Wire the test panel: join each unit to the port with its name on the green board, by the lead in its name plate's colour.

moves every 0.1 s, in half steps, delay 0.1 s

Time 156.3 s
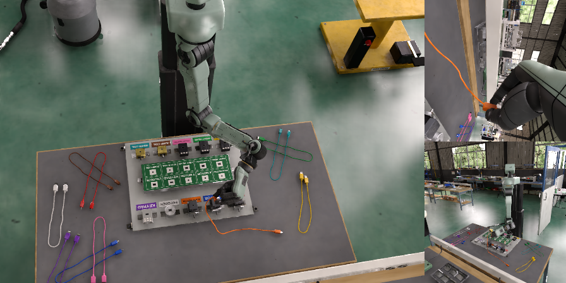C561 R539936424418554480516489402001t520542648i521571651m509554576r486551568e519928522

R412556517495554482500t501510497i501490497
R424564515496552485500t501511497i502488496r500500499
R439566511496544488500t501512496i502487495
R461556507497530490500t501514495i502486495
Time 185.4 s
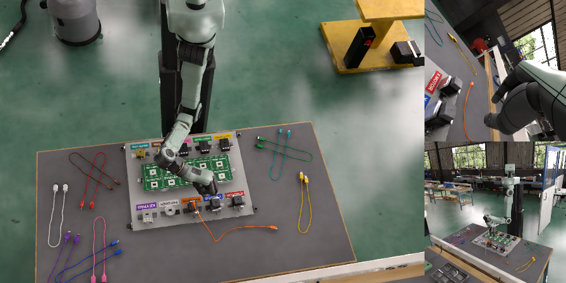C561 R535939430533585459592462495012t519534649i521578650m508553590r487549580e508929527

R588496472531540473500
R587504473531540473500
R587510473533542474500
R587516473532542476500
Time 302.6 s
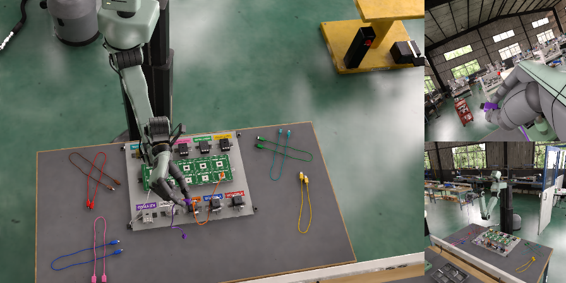C561 R509823377567534434445463425003t520541649i521573650m508554576r486551568e476902458

R610500494492502508500
R602506495492500508500
R592514495490500509500
R582526494490502509500
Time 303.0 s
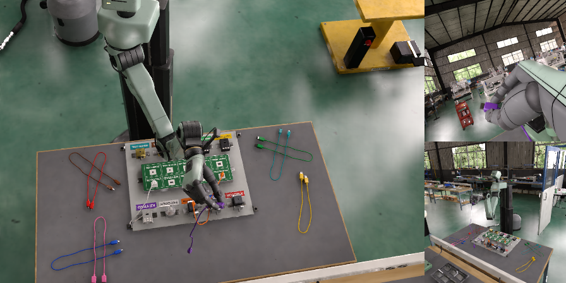C561 R533824375564535431447455428003t520541649i521573650m508554576r486551568e491899464

R574536494492502506500
R564544497492500506500
R556546497492500508500
R546546498492500508500
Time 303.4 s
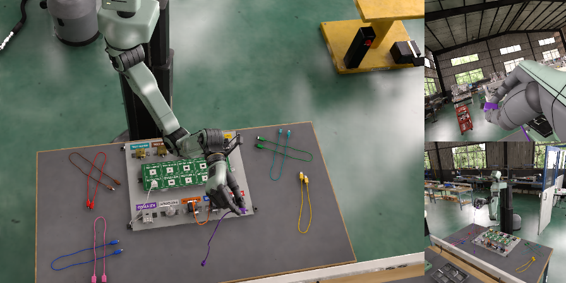C561 R550831374561535429450447432003t520541649i521573650m508554576r486551568e498902471

R538548498492500508500
R528546498492500508500
R520544499494500506500
R510538499496500504500
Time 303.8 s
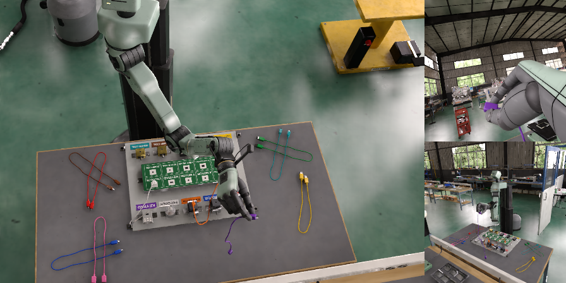C561 R559842373558535426453440435003t520541649i521573650m508554576r486551568e498907477

R504536500498500504500
R500534502498500504500
R498540504499500510500
R494552508497500522500
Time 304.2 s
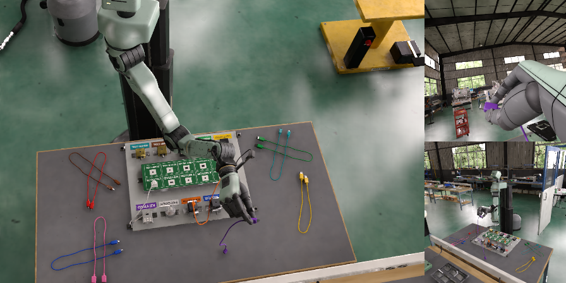C561 R561849373557535426455437436003t520541649i521573650m508554576r486551568e497912480

R491564515496500536500
R487570521494500546500
R483572527495498552500
R480570533495498556500
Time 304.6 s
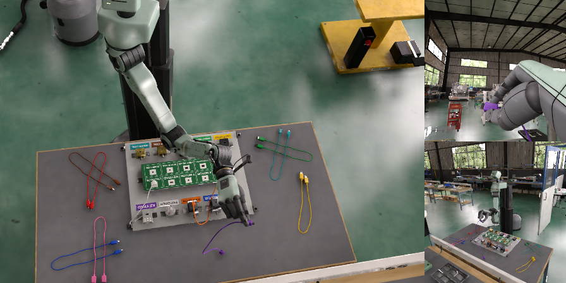C561 R558864376546546424473426439003t520541649i521573650m508554576r486551568e492919484

R474566537493498556500
R470564542493498556500
R466562544495500558500
R464560544493500558500
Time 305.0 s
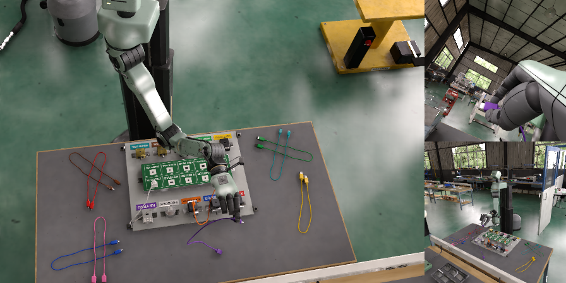C561 R552880384524558422509418443003t520541649i521573650m508554576r486551568e486928492

R464560544493500556500
R462560546495500556500
R464554544495498554500
R479532527498498532500
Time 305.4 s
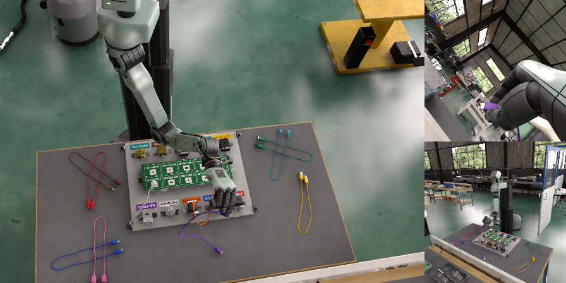C561 R543893395498558419544427447003t520541649i521573650m508554576r486551568e479936502

R492510508501500510500
hold
hold
hold
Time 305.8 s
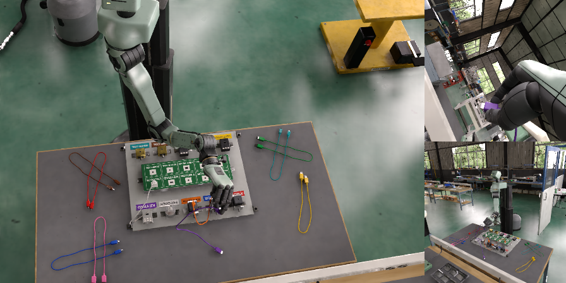C561 R539898398490556418554434448003t520541649i521573650m508554576r486551567e477938505

Rt500515495
R496508506498500508500
R481532525496500530500
R466552542495500548500
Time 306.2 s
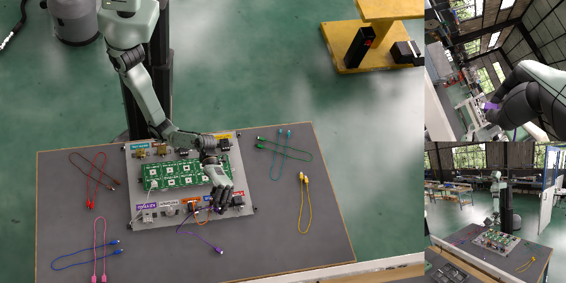C561 R539898398489556418556435448003t520541649i521573650m508554576r486551567e477939505

R459560550493500556500
R459560550493500556500
R459560548493500556500
R458562546495500556500
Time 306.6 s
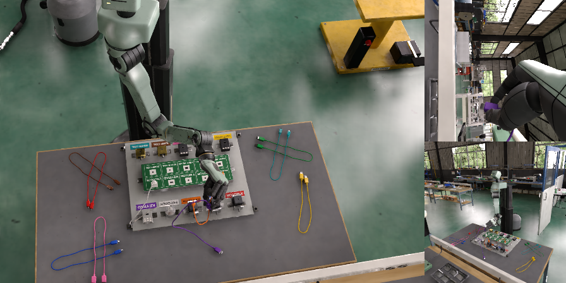C561 R530910409469542415578460452003t519541649i521573650m508554576r486551567e468944516

R460560544495500554500
R464552540495500548500
R474538529496500534500
R483524517499500522500
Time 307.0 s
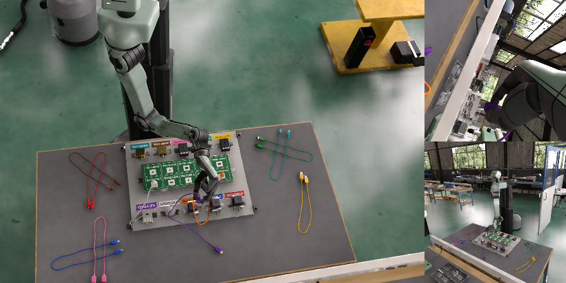C561 R521922418456522413588492454003t519541649i521573650m508554576r486551567e457948527

R494512506
hold
R500500500
hold
